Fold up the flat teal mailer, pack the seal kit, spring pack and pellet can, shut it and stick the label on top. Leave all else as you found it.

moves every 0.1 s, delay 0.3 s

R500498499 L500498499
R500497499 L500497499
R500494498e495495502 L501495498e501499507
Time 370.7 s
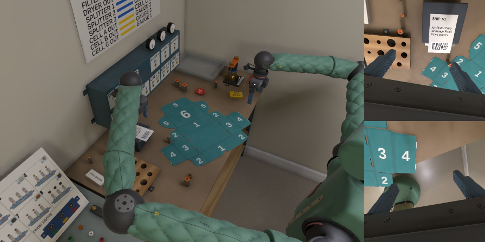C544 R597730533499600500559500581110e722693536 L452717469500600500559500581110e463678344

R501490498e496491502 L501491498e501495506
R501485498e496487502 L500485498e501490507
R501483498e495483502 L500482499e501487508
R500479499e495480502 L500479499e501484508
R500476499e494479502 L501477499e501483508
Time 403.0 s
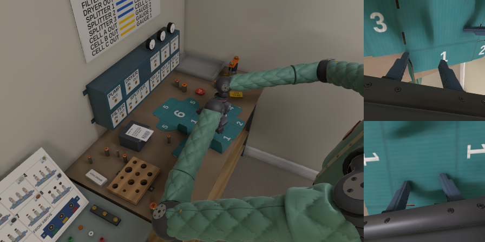C544 R547762518485595473412500547060e679688533 L543750483514597521583477551061e493708353

R501466512501513497461 L494500508505528506500
R500483514501524495500 L494500509506528506500e494484513
R499494518501529494500 L493501510506527506500
R500497521501530493500e494499501 L492500510506527506500
R500498523502531494500e493499501 L493502509505528506500
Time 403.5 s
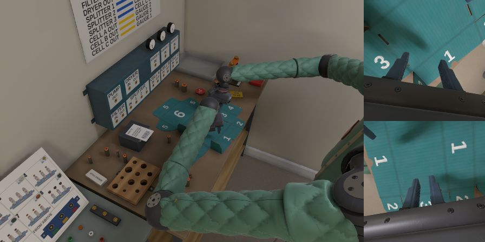C544 R547748522485596476419502559008e681683535 L539751489516596523599484499061e488700357

R500498523502530494500 L494503508505527506500
R501499523502530494500 L495508507505522505500
R501498523502530494500 L496514505504516503500
R501498522502530494500 L498518502502509502500
R501499522502530493500 L500518500
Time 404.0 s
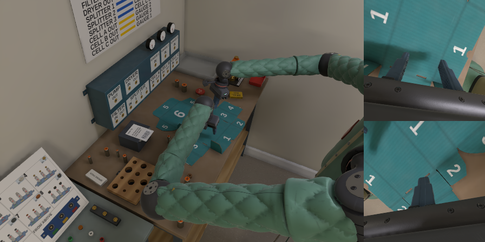C544 R547747535485598487466507594000e681681536 L535753495518595524586497449061e485693361

R501499523501530493500 L500515499
R501499522501529494500 L500510499
R501498523502530494500 L501508498
R501498521502528494500 L502509497
R501499516502522496500e484502500
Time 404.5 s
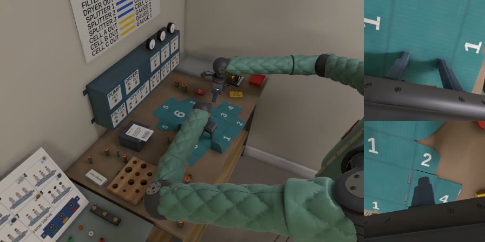C544 R548747548493600496524506597000e677682536 L534762496518595525580500440060e487695362

R500499510501514497500
R501498505501507498500 L502509497
R500498500
hold
hold
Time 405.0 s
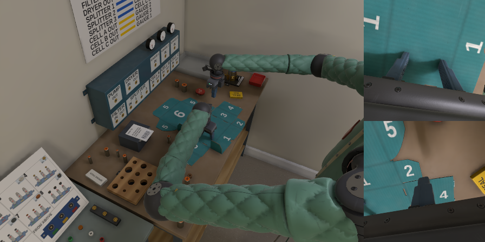C544 R548747557500600500560500580000e673683536 L534762496519595525580500440060e488696362

R501506499
R501515500
R501524500
R501529501
R500525500
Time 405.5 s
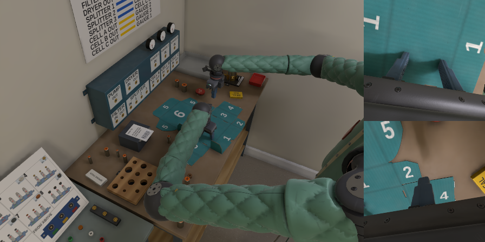C544 R548750558500600500561499579000e672683536 L534762496519595525580500440060e488696362

R500517500
R501513499
R500508499
R497504495
R495503491
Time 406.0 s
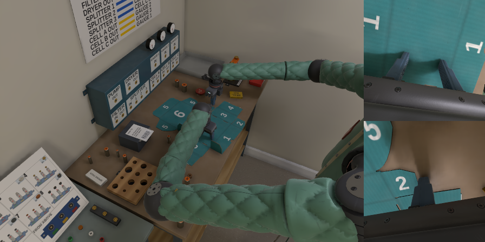C544 R548763558501600500561500579000e671688533 L534762496519595525580500440060e488696362

R494503491
R496502493
R497496494
R496489493
R495483492 L502509497500500500500
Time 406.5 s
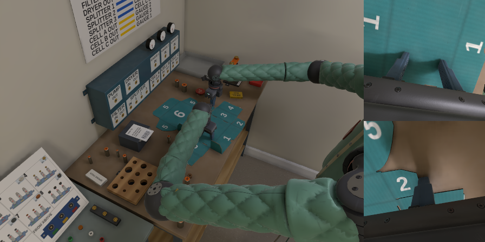C544 R548763557501600501561499579000e670689533 L534762496518595525580500440060e488696362

R494481490
R493482488
R492484486
R491487484
R490490483498499501500
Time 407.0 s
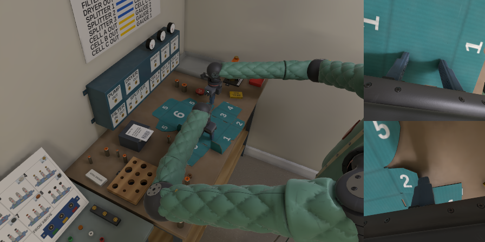C544 R546757556501600501561498579000e669688534 L534762496518595525580500440060e487696362

R488497481497499502500e488504498
R487503480496500503500
R488502483496500503500
R489503483496500503500
R489504484494500504500
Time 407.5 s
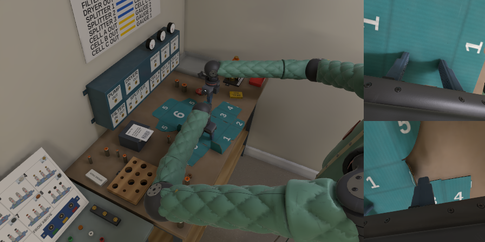C544 R541752548499600499560501580000e667687534 L534762496518595525580500440060e487696362

R490506484493500505500
R491509486494500505500
R493511488495500505500
R495512491496500503500
R496511494497500502500
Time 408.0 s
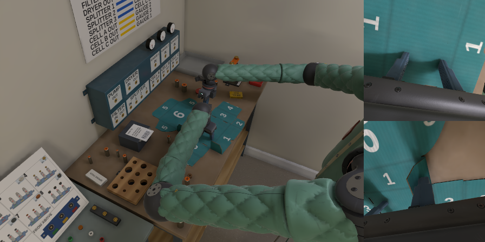C544 R535755540492599489560514579000e664692532 L534762496518595525580500440060e487696362

R497509496
R499506497
R500503498
R500499498
R501487498501500499500
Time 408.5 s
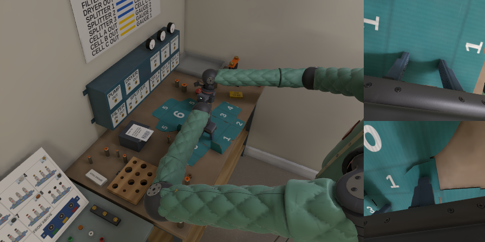C544 R532761537487598483559521578000e664696529 L534762496518595525580500440060e487696362

R504473498503500498500
R511459498504500497500
R521455496505500496500e510480512
R538469495505500496500e526480511
R553489493504500497500e541484506
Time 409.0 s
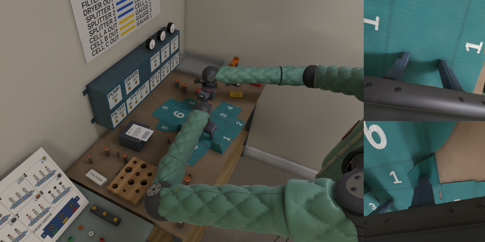C544 R533754537489598486560517578000e664694530 L534762496518595525580500440060e487696362

R560498493503500497500
R560499492503500497500
R560500492503500497500
R559501492503500497500 L502509499
R552508493503500497500
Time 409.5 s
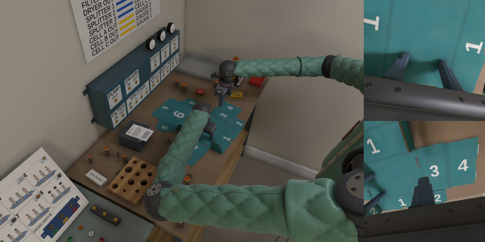C544 R558744533495600494560507579000e684683535 L534762496518595525580500440060e487696362

R543518494502500497500
R524528496501500499500
R508534498
R501532499
R500524500
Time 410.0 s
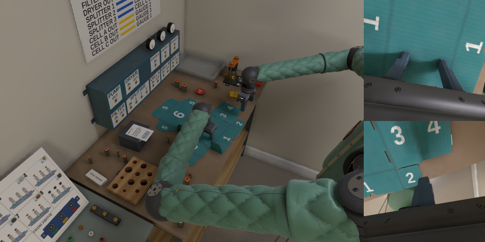C544 R586750529500600500561500580000e708671533 L534762496518595525580500440060e487696362

R500515499
R500509498e493506500
R497504494
R495503491
R494503490
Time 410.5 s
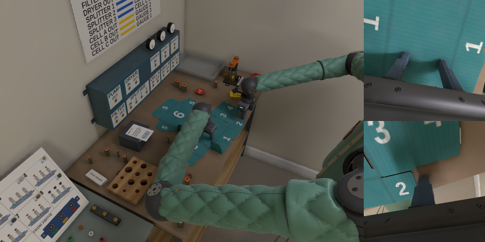C544 R587763529500600500561500580000e709676531 L534762496518595525580500440060e487696362

R496502492
R497496493
R497489494
R495482493
R493480491
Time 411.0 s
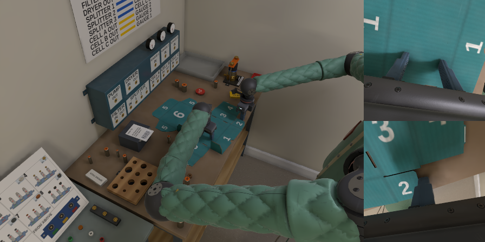C544 R586763528500600501561499580000e707677532 L534762496518595524580500440060e487696362

R492482489
R490484487
R489487485499500501500
R488490484
R486497482497500502500
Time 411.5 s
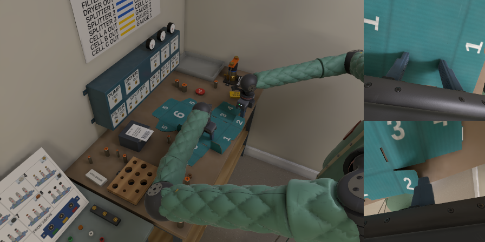C544 R584755525501600501561499579000e707675532 L534762496518595524580500440060e487696362

R486503481496500503500
R489503484496500504500
R490503484496500504500
R490504484495500504500
R489506484494500505500
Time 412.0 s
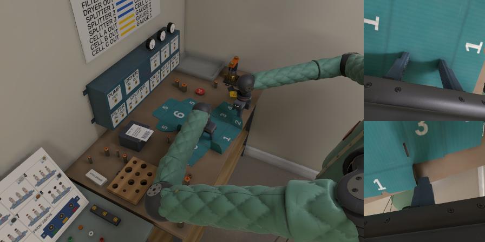C544 R577752517498600497560503580000e702679532 L534762496519595525580500440060e487696362

R491509486493500505500
R493511489494500504500
R494512492496500503500
R496511493498500502500
R498506496
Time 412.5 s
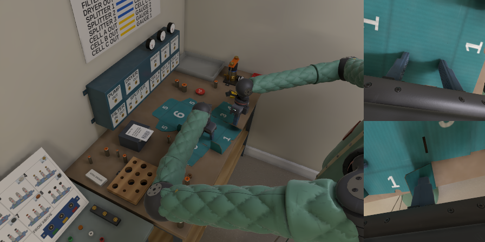C544 R572757510490599486559517579000e701683531 L534762496518595525580500440060e487696362

hold
hold
R500502498
R500504498
hold
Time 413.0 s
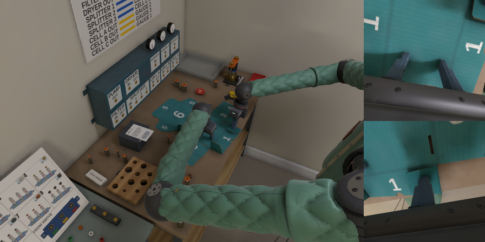C544 R570761508488598484559520578000e701686529 L534762496518595525580500440060e487696362

R500500499
R500491499
R499478501502500499500e494492505
R499461507504500497500
R500452515505500496500
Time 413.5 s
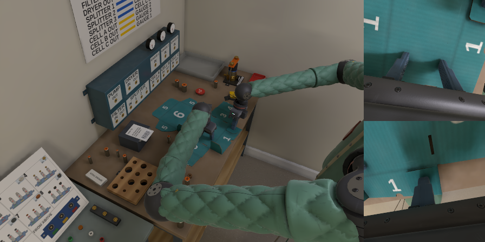C544 R570761508488598484559520578000e700687529 L534762496518595525580500440060e487696362

R505463535505500496500
R510482554504500497500
R513493565504500497500
R513497566505500497500
R512498566505500497500
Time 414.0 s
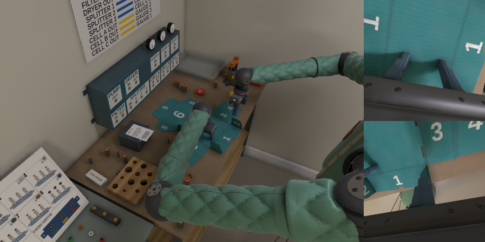C544 R572743520493599491560511579000e700678533 L534762496518595525580500440060e488696362

R512498561504500497500
R510498546504500497500
R506498529
R502498514
hold
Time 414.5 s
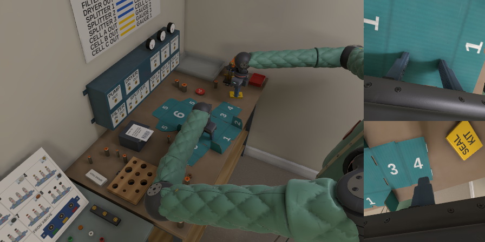C544 R579742555499600498560502580000e703671535 L534762496518595524580500440060e487696362

R500499499
hold
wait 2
R500509499
R499521498e491510499
R499532498
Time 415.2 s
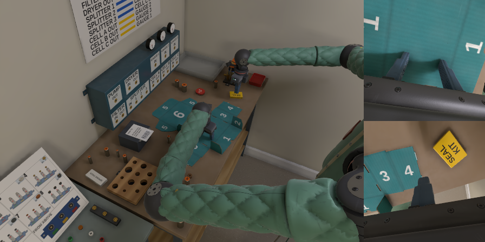C544 R580742560500600500560500580000e703670536 L534762496518595524580500440060e487696362

R499536498501500500500
R499534498
R499526498
R500517499
R500509498
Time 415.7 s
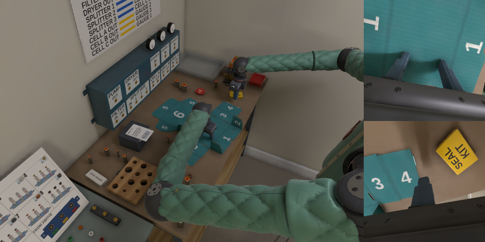C544 R579755560500600500560500580000e701675535 L534762496518595524580500440060e487696362

R497504495
R495504491
R495503491
R496502493
R497496493
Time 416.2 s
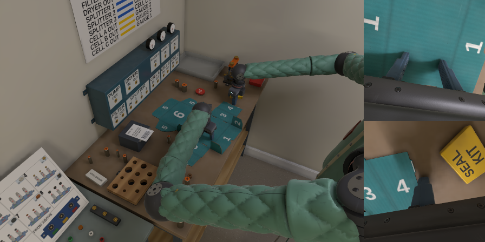C544 R579763560500600501560499580000e699678534 L534762496518595525580500440060e487696362

R496489493
R495483491
R493480489
R492481487
R490483485
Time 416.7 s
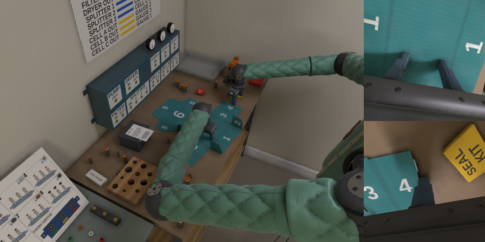C544 R578762559501600501561498580000e699678534 L534762496518595524580500440060e487696362

R489487483
R489491484
R494501490
R498509496
R495503491497499502500
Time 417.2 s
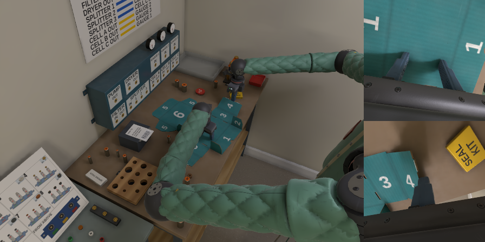C544 R576752555501600502561498579000e698676535 L534762496518595524580500440060e487696362

R488493482495499503500
R484487477495500504500e491503501
R484486477495500504500
R484486478495500504500
R484484478496500504500
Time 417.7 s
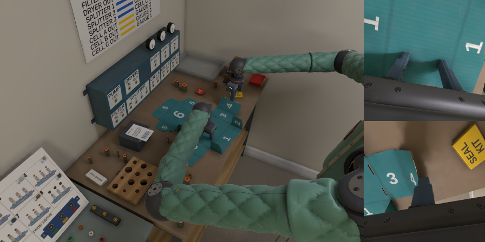C544 R573749552500600499560501580000e697676535 L534762496518595524580500440060e487696362

R485484477496500503500
R486487477496500503500
R483490474496500504500
R480494471495500504500
R478502469494500504500
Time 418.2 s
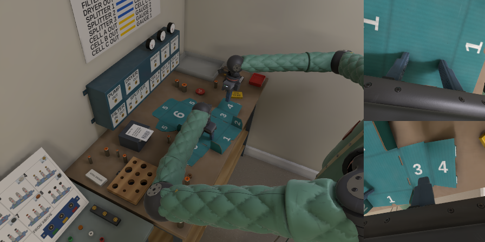C544 R564742540494599491560511579000e693678535 L534762496518595525580500440060e487696362

R477510468495500504500
R480518471497500502500
R487520477
R498512483
R511500486501500500500
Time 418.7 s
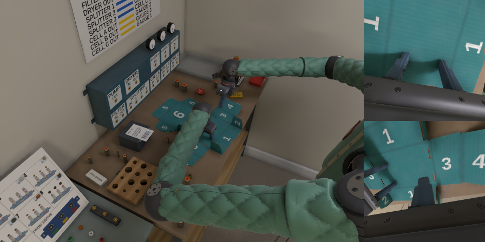C544 R553742525486597482559523578000e687685533 L534762496518595525580500440060e487696362

R525492483503500499500e516490503
R534489477503499498540
R535489479504495498540
R529492486504490498540
R520495493504481500540
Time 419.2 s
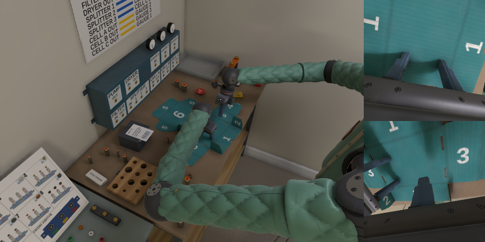C544 R555746515487598483559522578000e688687532 L534762496518595524580500440060e487696362

R511497498504473502540
R506498501505470502534
R505498502505470502500
R506498502504470502500
R507498502504470502500
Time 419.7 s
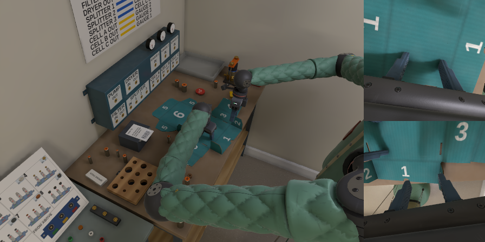C544 R568743509491599488534515593064e697680533 L534762496518595524580500440060e487696362

R506498503505469502500
R506498503505469503500
R506498504505470503500
R506498504505470502500
R506499503505470502500
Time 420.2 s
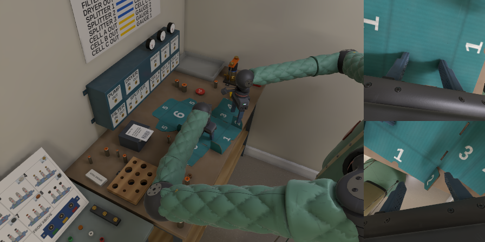C544 R571742510494599492477506597078e698676535 L534762496518595524580500440060e487696362

R505499503504472502500
R504498502503479502500
R502498501502486501500
hold
R500499499
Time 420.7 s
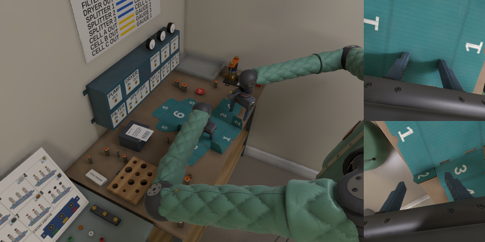C544 R574742513493600497428497570078e701671536 L534762496518595524580500440060e487696362

hold
hold
R501499507500507500460
R503500517498516499460e501496501
R504500525497524498460
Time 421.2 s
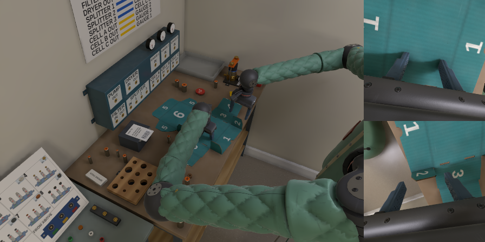C544 R575742513492600497420495560078e702670536 L534762496518595524580500440060e487696362

R504500530497528498460
R504501532496531498460
R504501532496531498463
R504501531497531497500
R504501532497531497500
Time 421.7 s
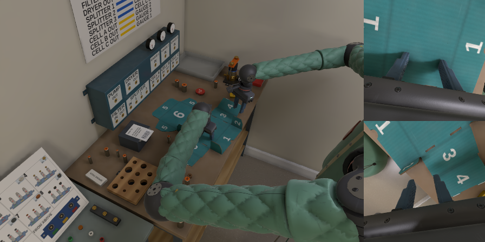C544 R577743524493600496444500583037e704668536 L534762496518595524580500440060e487696362

R504501532496531498500
R504500531496530498500
R504500531497530498500
R503501531497531498500
R502505528496530498500
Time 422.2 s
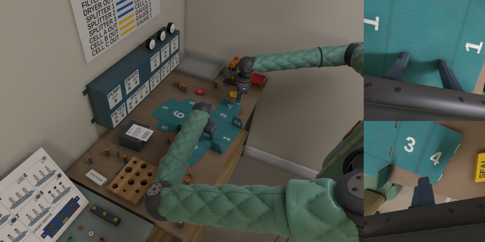C544 R579744544494599491507509599000e706667536 L534762496518595524580500440060e487696362

R502511524497528498500e491508500
R500523516499517499500e489512499
R499532509e486518498
R498532504500500500500e486519497
R498524499
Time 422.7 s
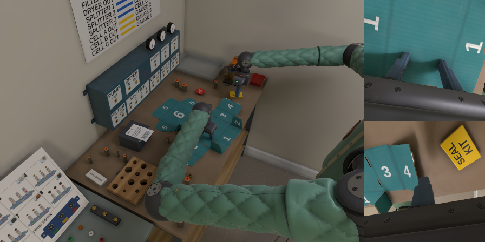C544 R581749559492599489558514580000e706668535 L534762496518595524580500440060e487696362

R495511493
R492498488
R492490488
R493486489
R493485490
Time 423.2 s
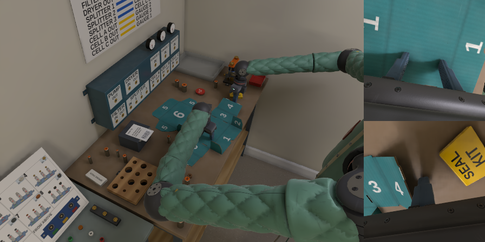C544 R579761559492599489559514580000e702675534 L534762496518595524580500440060e487696362

R492485489
R490483486
R489482484
R488480483
R488480482
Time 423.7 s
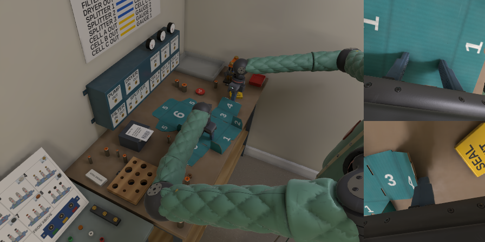C544 R575754554492599489559514580000e701674535 L534762496518595524580500440060e487696362

R487480480
R486482478
R485484477499500500500
R484487477498500501500
R482489474497500502500
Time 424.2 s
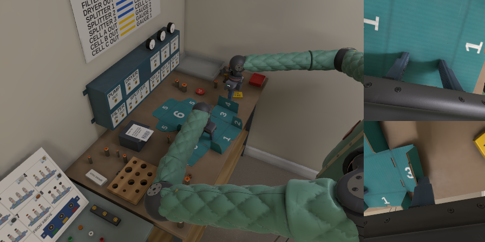C544 R568744545492599489559514580000e697675536 L534762496518595524580500440060e487696362

R480493471496500503500
R478502469496500504500e481514498
R478510468495500504500
R481518471
R486522476
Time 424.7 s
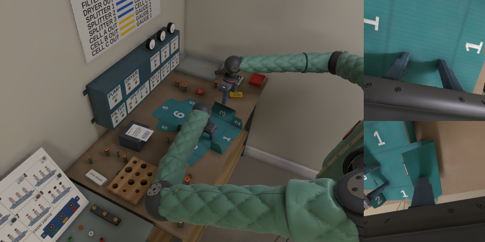C544 R557739531489598484558520579000e690678536 L534762496518595524580500440060e487696362

R498513482
R512501486501500499500
R526493483503500498500
R535490478503499498540
R535490479503495498540
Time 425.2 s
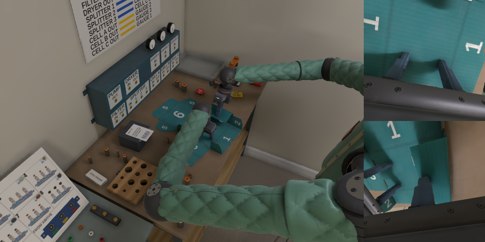C544 R551747519486597481558524578000e684686533 L534762496518595524580500440060e487696362

R529492486504490499540
R519495493505481500540
R510498498504474501540
R506498501504470502538
R506498502505470502500
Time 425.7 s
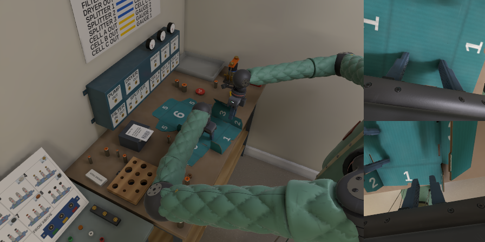C544 R567743509490599487549516586032e696679534 L534762496518595524580500440060e487696362

R506498502505470502500
R506498503505469502500e499491504
R506498503504470502500
R506497504504470503500
R506498503505470503500
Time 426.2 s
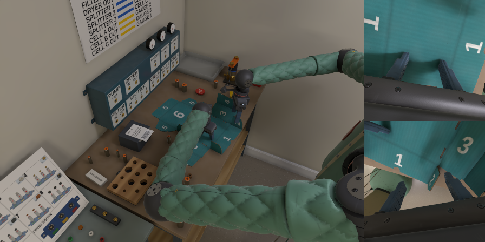C544 R571743510493599491494509599078e698675535 L534762496518595524580500440060e487696362

R506498503505470502500
R506498504505471502500
R505499503504473502500
R504499502503478502500
R502498501502486501500
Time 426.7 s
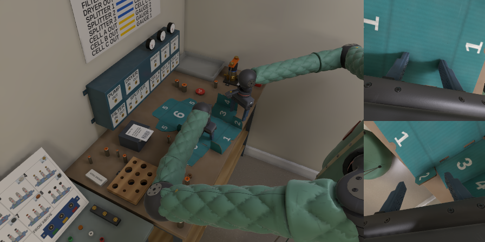C544 R574742513493600495440500580078e700670537 L534762496518595524580500440060e487696362

R501498500501494500500
hold
hold
R501506498
R500514498
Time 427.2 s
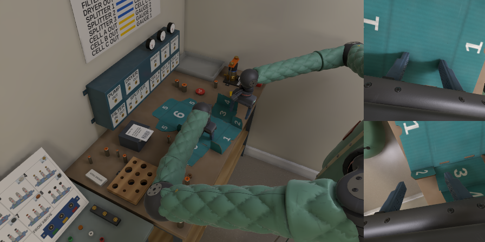C544 R575742514492600497420495560078e702668537 L534762496518595524580500440060e487696362

R500524498
R500532498
R500527498
R499518498
R497509501
